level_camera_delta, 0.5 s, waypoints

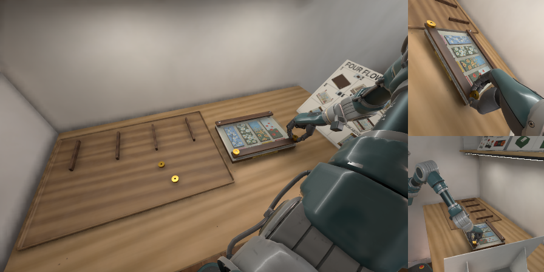R 383 492 465, -2 100 -1, -72 0 70, 16, tips 17 32 124, 24 62 125, 6 65 125, -10 42 57, -22 41 52. Base. Head -38 46. Camera 558, 0 72 69, 100 0 0

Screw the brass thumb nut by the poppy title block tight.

R503501502500571499485t499510497i499495499m500492497r500501499l500501499 B500500500
